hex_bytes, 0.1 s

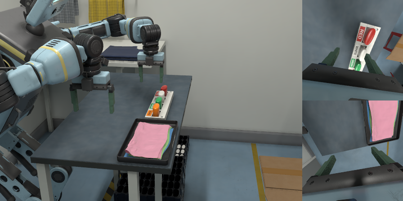R -193 472 1096, 1 100 1, 98 -1 -18, 110. L -7 531 1547, 0 100 1, 99 0 -17, 78. Base. Camera 642, -1 38 93, 100 2 0

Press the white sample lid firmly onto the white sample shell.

8008008008008008000008597477D080080080040B800800800
